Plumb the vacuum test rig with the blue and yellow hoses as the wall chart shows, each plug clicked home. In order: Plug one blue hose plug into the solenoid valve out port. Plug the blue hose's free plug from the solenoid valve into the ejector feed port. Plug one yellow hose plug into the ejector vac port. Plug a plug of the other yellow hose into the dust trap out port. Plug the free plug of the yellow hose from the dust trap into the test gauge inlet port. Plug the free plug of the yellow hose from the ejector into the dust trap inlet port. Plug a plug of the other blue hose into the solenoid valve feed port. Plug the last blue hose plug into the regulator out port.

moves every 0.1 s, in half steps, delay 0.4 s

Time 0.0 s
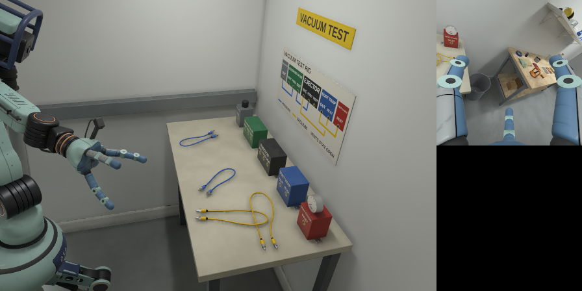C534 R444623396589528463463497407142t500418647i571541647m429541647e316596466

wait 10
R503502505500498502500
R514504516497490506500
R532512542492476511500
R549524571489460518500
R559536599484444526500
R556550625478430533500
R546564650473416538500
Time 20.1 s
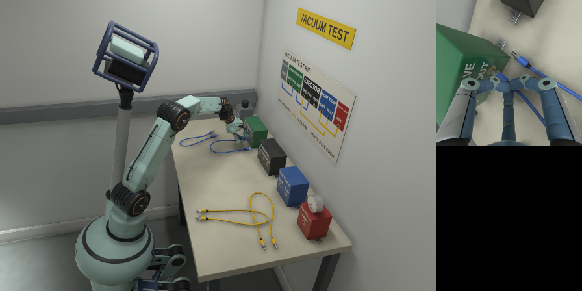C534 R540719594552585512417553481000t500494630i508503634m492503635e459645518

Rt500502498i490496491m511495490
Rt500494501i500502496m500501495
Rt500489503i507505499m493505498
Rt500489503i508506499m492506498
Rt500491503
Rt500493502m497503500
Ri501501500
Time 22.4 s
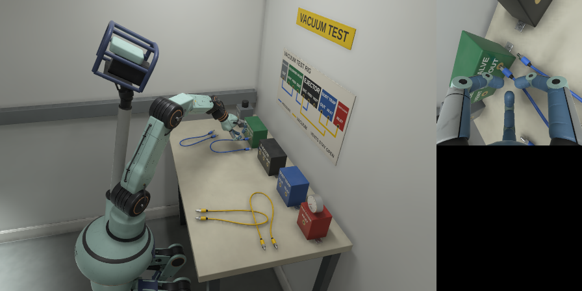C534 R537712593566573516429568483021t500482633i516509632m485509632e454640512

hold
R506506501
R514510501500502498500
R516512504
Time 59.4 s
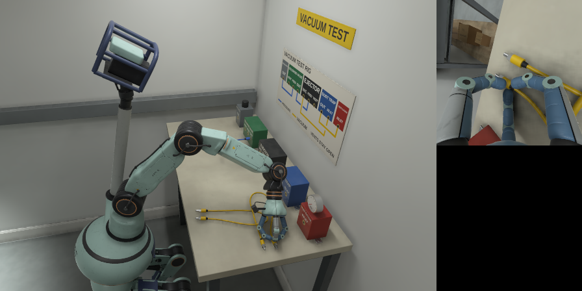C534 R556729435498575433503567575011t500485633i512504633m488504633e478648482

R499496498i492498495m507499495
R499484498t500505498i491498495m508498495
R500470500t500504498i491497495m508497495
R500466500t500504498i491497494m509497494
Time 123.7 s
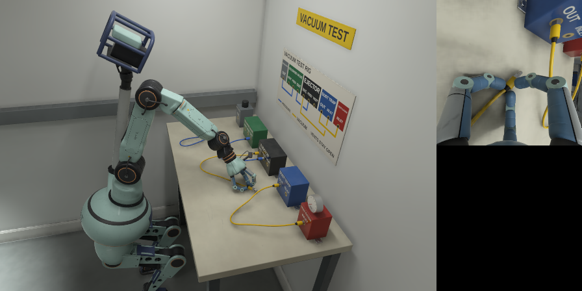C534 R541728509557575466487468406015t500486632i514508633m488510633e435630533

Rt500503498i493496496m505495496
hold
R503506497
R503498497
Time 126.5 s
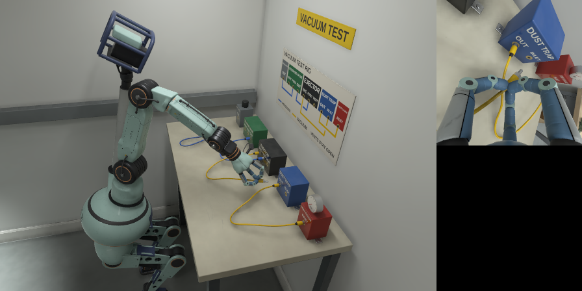C534 R549708494568572492525466409002t500490633i505503629m491507633e434630530

R529532491499482496500t500511492i492495494m514490488
R514520501499494498500t500509494i494496496m512491490
R505510503i495497497m511492491
R504506501t500508495m510492492
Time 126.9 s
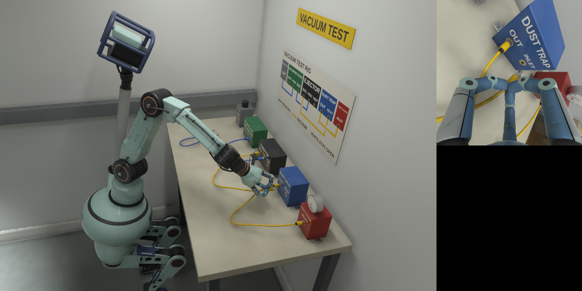C534 R559714484569571514551465421002t500490633i505503629m491507633e450637518

hold
R500500500
hold
hold
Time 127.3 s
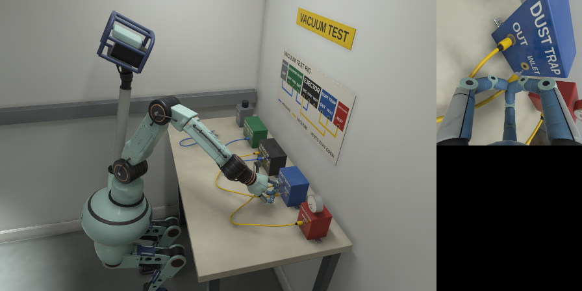C534 R562717484569570517555464424002t500490633i504503629m491507633e452639517

R510500502499502506500
R517500504497506512500
R517502504498506510500
R512500501
R510500502
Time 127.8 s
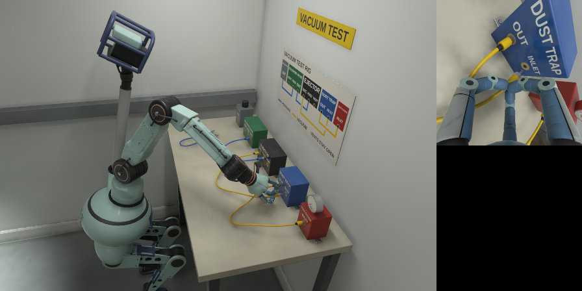C534 R563718484569571516555465424002t500490633i504503629m491507634e453639517

R508500502
R506500501
Rt500510493i494496496m512491490
Ri493496495m513491489
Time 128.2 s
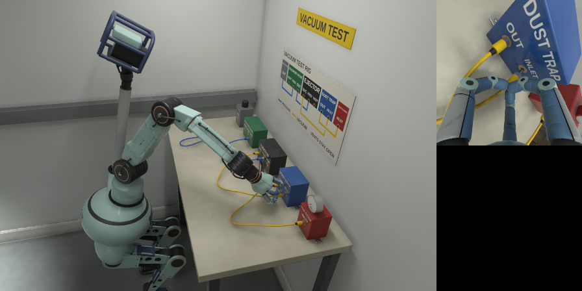C534 R566718484566574514554466423002t500490633i504503629m491507634e455641517

Rt500511492i492495494m514490488
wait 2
R504500501
R508500502
R512500503
R517500504
R521502505
R525500506
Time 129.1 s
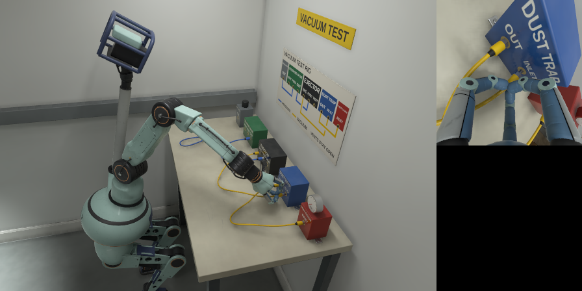C534 R567718485566574514554466423002t500490633i504503629m491507634e455641517

R529502507
R521502505
hold
hold
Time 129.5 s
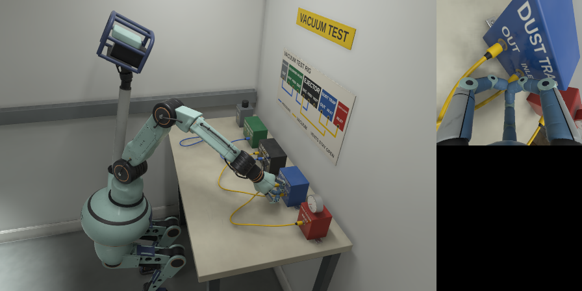C534 R569717485566574514554466423002t500489633i504502629m490506634e457642516

R510502502
R501502502
R498502501
R494502499
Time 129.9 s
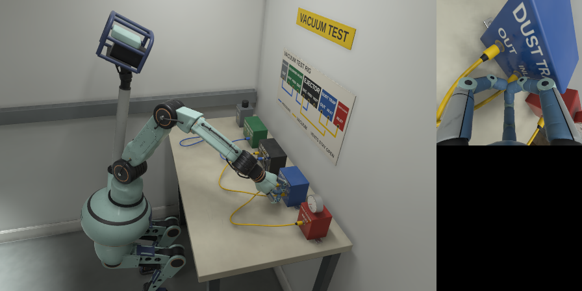C534 R570718485565574514554466423002t500488633i503502628m490506633e457642516

hold
Ri493495495
Rt500512492i492495494m515490487
hold
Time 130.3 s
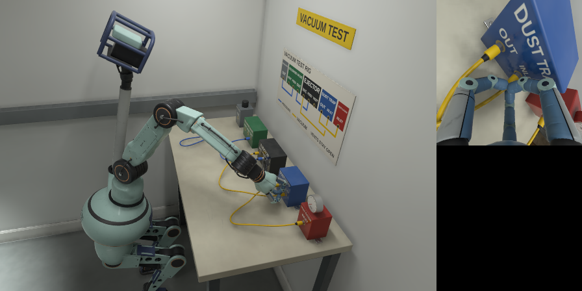C534 R569718485566574514554466423002t500490633i504503629m491507634e457642516

hold
R498502500t500507493i496497496m510492490
Rt500498498i505502501m501497496
Rt500492500i511505503m494501498
Rt500491500i512506504m493502499
Rt500491500i511506504m492503500
Rt500497500m496502501
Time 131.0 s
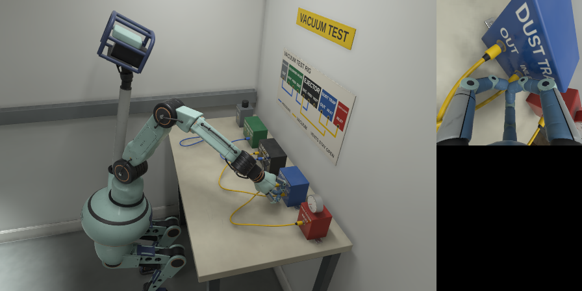C534 R569718485566574514554466423002t500490633i504503629m491507634e456642516

Ri502501501
R500498500i499500500
R498496500t500501500m501500500
R494490499
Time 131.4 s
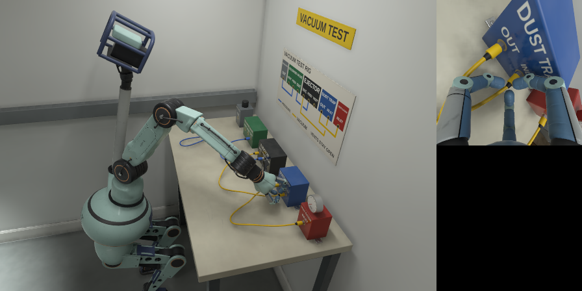C534 R569718485566574514554466423021t500481633i516509633m485509632e456642516

R489480502499500506500
R483470510497498512500
R466466539496494517500
R448468570495488521500
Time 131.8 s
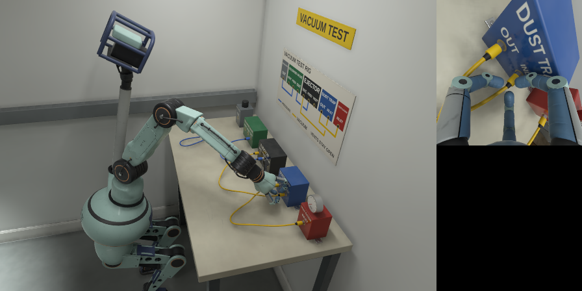C534 R568717485566574514554466423021t500482633i516509633m484509633e456641517

R438476594496482517500
R433488605497476512500
R434496610498472510500
R433498614498470508500
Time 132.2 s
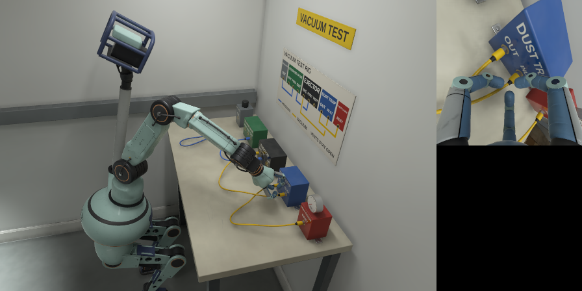C534 R562711491558580514560470426020t500482633i516509633m485509633e450637521

R433498614498472508500
R433500614498472508500
R433500615499474506500
R433500615499476506500
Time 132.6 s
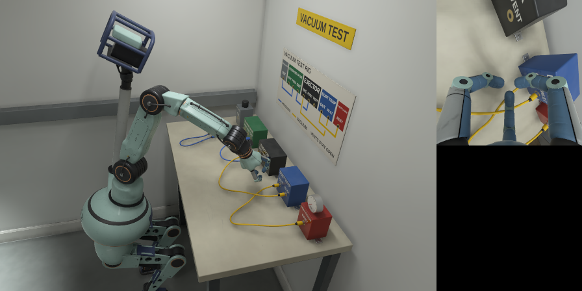C534 R548709514548585521574473439020t500482633i516509633m485509633e437631530

R433500614499478506500
R433500614499480504500
R433500615499484504500
R434500612499486504500
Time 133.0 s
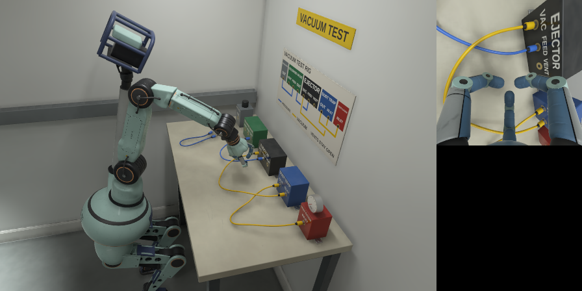C534 R533709539540588527585475455020t500482633i516509633m485509633e424627534

R433500614501488504500
R433500615501490502500
R433504615501492502500
R436508612501494502500
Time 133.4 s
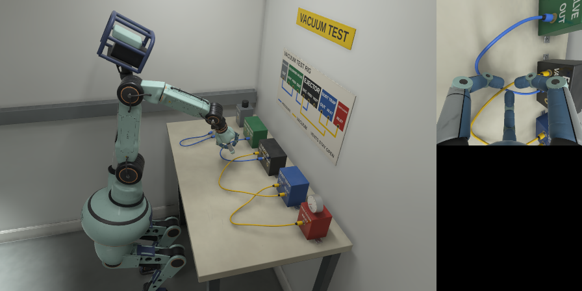C534 R518709563534589530591476466020t500482633i516509633m485509633e415626531

R435518614502494500500
R443530608505496497500
R459546583512498493500
R477556552517498490500
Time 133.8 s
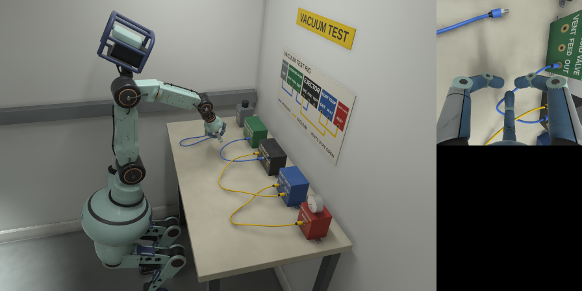C534 R504709588531590531593477472020t500482633i516509633m485509633e414626526

R490546526513496491500
R495528511508498494500
R499516504505500497500
R500508500504500499500
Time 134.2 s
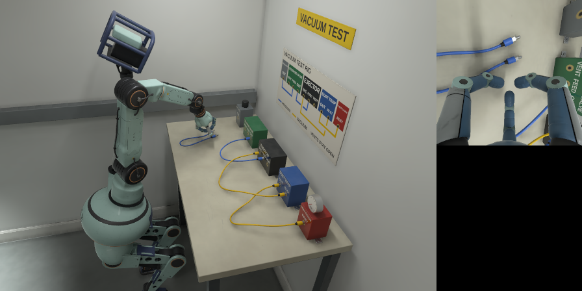C534 R494717608534587536593475473020t500482633i516509633m485509633e420626527

R500504500
hold
hold
R510506509500502500500
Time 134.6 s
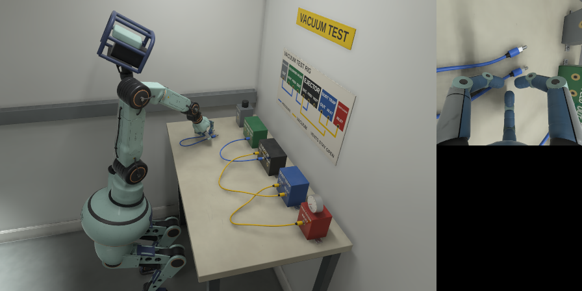C534 R493723611537583541592472472020t500482633i516509633m485509633e421627528

R521514517500506500500
R523518522500508500500
R522516520500508498500
R513516513
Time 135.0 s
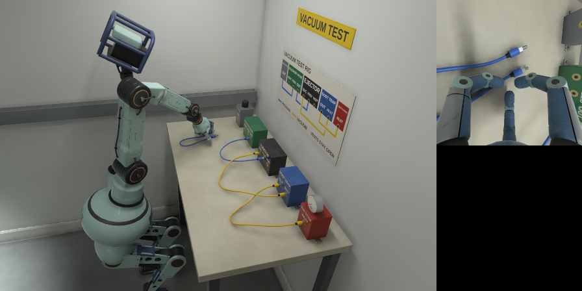C534 R494723611538583541592472471020t500482633i516509633m485509633e422627529

R506518508
R503518503500500500500
R502516500
R500512498t500505500m504497500
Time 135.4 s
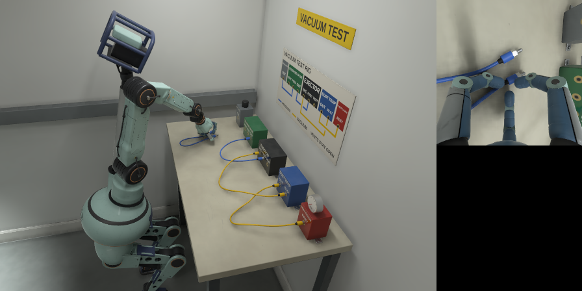C534 R498727615540583539590472467020t500482633i516509633m485509633e427628534

hold
hold
Rt500504500i500499500m504496500
Rt500501499i497498498m502497498
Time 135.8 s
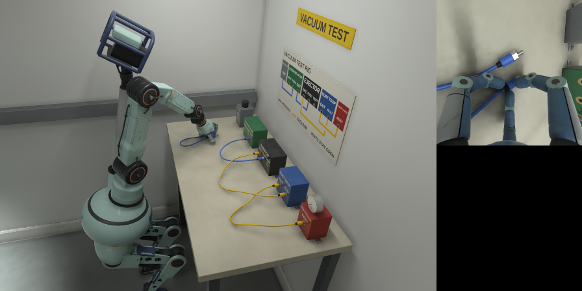C534 R498729616540583540590473467019t500484632i516510633m486510633e428628536

Rt500503498i494496497m504496497
R502508500
R502500500m504496497
R502490500
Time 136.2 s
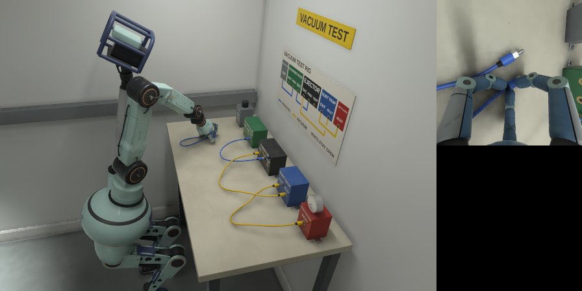C534 R498729616540583539590472466015t500487633i517510633m489508633e428628536

R502478500
R500468500t500503499i497499499m504497497
R500466500i497499499m505497497
R500468500t500504498i497498498m506496496
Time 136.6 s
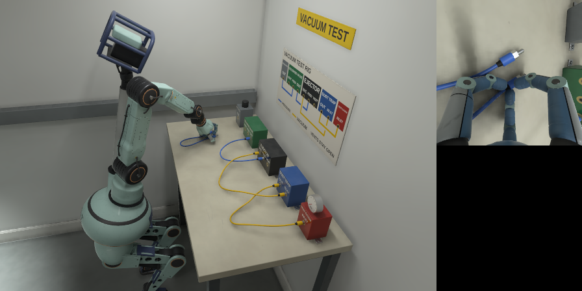C534 R499729616540583539590472467011t500488632i514508631m489507632e428628535

R500482500t500505497i496498498m507495495
R500494500t500506497i496497498
Rt500506496i496497498m508494494
Rt500507496i496497498m509494493
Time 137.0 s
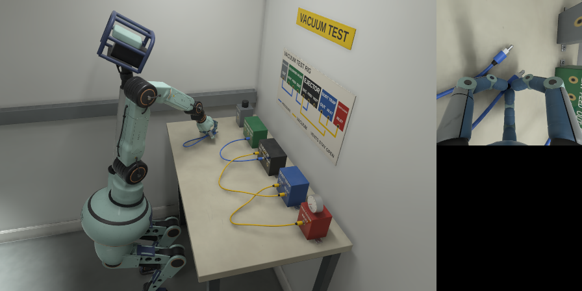C534 R499722616540583539590472467008t500489632i511506630m490506632e425628532

Ri497498499
hold
hold
R502480499500504500500
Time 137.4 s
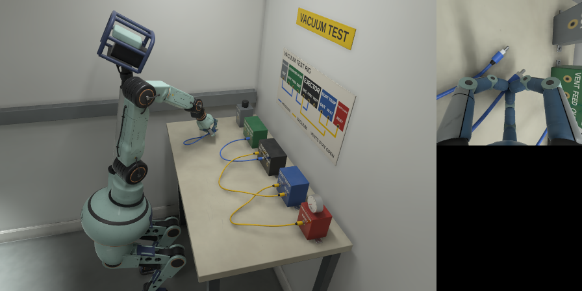C534 R499720616540583539590472467004t500490632i507504628m491507632e425627532

R512462495500510500500t500507496i498499499m509492493
R544458482500524498500
R575468471503538497500
R593486465503546495500t500508495i497498498m510492492
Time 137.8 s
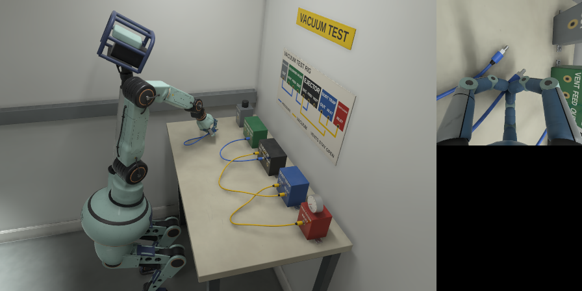C534 R499720616540583539590472466003t500490632i506503628m492507632e424627532

R599500464502550492500t500509494i495497497m512491490
R595516474501546494500t500510493i494496496m513490489
R586528484501536494500m514489489
R561528494499522496500t500510493i494496496
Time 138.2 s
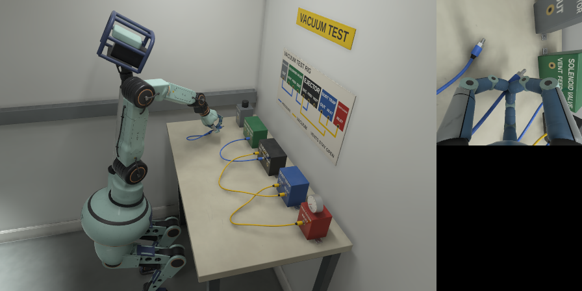C534 R511712611549582531580472447002t500491632i506504628m492507633e426628534

R531520501499510496500
R512510501t500509494i495497497m512490490
R506506501t500508495i497498498m510491492
hold
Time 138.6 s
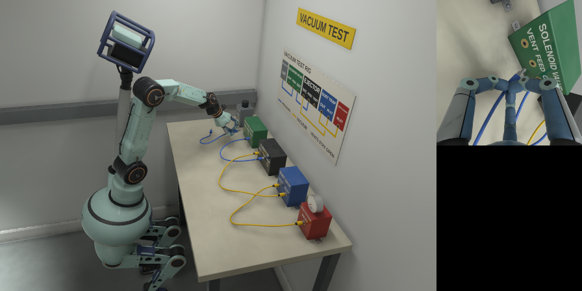C534 R532716605559580515559470425002t500491633i505503628m492507633e436632542

Ri496498498
Rm511491491
hold
hold
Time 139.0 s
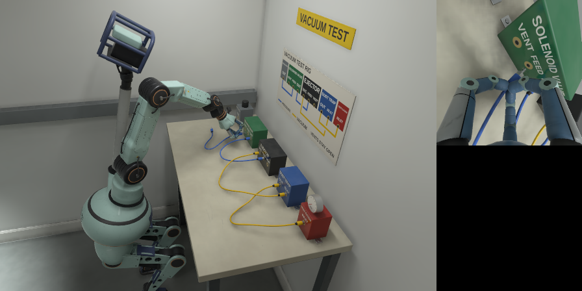C534 R533718606560579514558469424002t500491633i506503629m492507634e438633544

hold
R508498502499508506500
R514498503498512510500
R513500505499508506500
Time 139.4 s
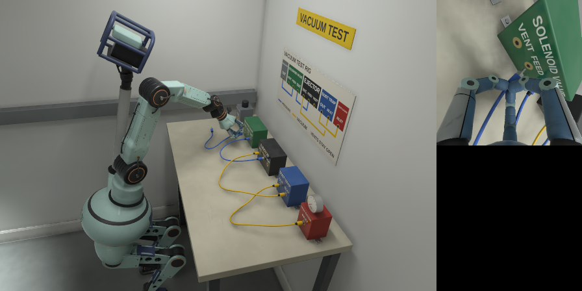C534 R533718606560579514558469424002t500491633i506503629m492507634e438633544

R510500502
R508500502
R510500502
hold
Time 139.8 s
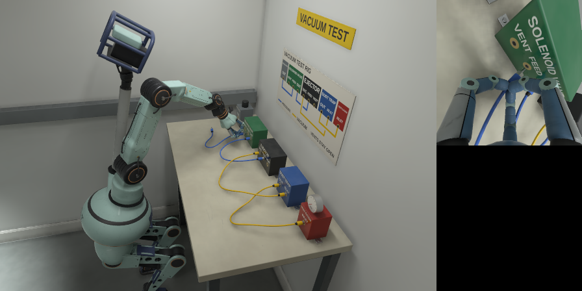C534 R535718606557581510555471422001t500491633i506503629m492507634e440634546

Rt500509494i495497497
Rt500510493i494496496m513490489
Rt500511492i493496495m514489488
Rt500512492i492495494m515489487
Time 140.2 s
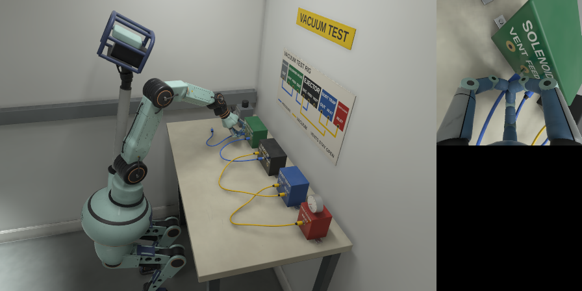C534 R537718607557581509554471421001t500491633i505503629m492507634e441635547

hold
R504500501
R506500501
R510500500
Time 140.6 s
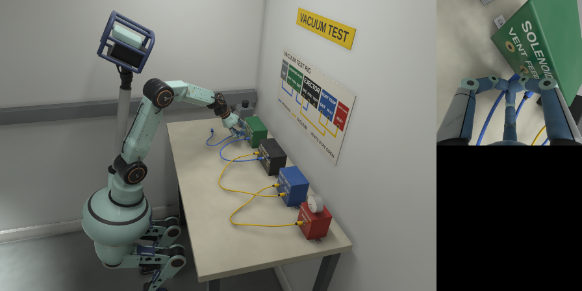C534 R537718606557581509554471421001t500491633i505503629m492507634e441635547

R518500502t500512491
R523500506
R525500506
R528502505
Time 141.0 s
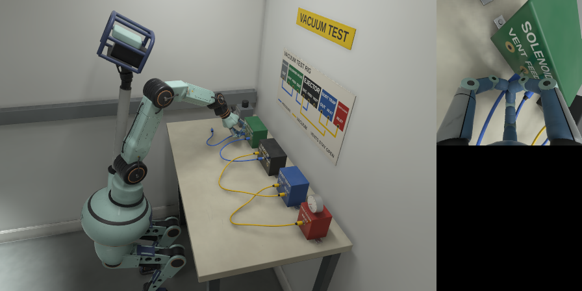C534 R537718607557581509554471421001t500491634i505503629m492507634e441635547

R521502505
hold
hold
R510500502
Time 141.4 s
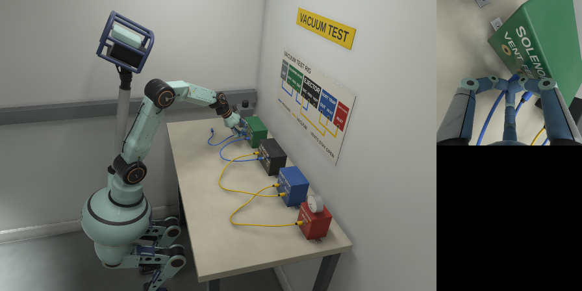C534 R540718607557582509554471421001t500490633i504503628m492507634e443636548

R502500500
R498502500
R494502499
hold
